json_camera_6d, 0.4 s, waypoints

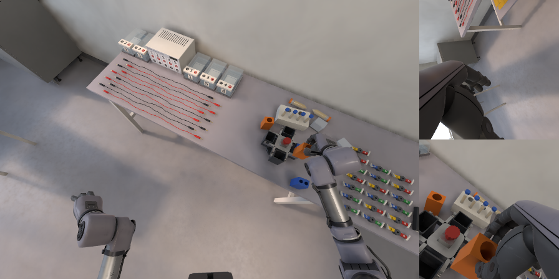R 426 38 704, 0 35 94, 44 -84 31, 34, tips 15 22 124, 23 71 125, 5 71 125, -12 42 56, -28 39 51. L -449 275 595, -68 57 46, 24 77 -59, 96, tips 15 12 123, 26 -105 124, 5 -106 125, -16 -106 122, -40 -102 103. Base. Camera 916, 0 -36 -93
{"right": {"position": [0.426, 0.038, 0.704], "rotation": [-0.899, -0.410, 0.152, 0.437, -0.844, 0.312], "gripper": 0.034, "thumb": [0.015, 0.022, 0.124], "index": [0.023, 0.071, 0.125], "middle": [0.005, 0.071, 0.125], "ring": [-0.012, 0.042, 0.056], "little": [-0.028, 0.039, 0.051]}, "left": {"position": [-0.449, 0.275, 0.595], "rotation": [0.689, 0.294, 0.663, 0.242, 0.769, -0.592], "gripper": 0.096, "thumb": [0.015, 0.012, 0.123], "index": [0.026, -0.105, 0.124], "middle": [0.005, -0.106, 0.125], "ring": [-0.016, -0.106, 0.122], "little": [-0.040, -0.102, 0.103]}, "base": [0.000, 0.000, 0.000]}

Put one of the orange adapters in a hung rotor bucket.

{"right": {"position": [0.358, 0.043, 0.740], "rotation": [-0.886, -0.434, 0.165, 0.464, -0.829, 0.312], "gripper": 0.020, "thumb": [0.016, 0.040, 0.120], "index": [0.022, 0.062, 0.123], "middle": [0.005, 0.063, 0.122], "ring": [-0.011, 0.041, 0.056], "little": [-0.027, 0.039, 0.051]}, "left": {"position": [-0.450, 0.275, 0.595], "rotation": [0.690, 0.293, 0.662, 0.242, 0.769, -0.592], "gripper": 0.096, "thumb": [0.015, 0.012, 0.123], "index": [0.026, -0.105, 0.124], "middle": [0.005, -0.106, 0.125], "ring": [-0.016, -0.106, 0.122], "little": [-0.040, -0.102, 0.103]}, "base": [0.000, 0.000, 0.000]}
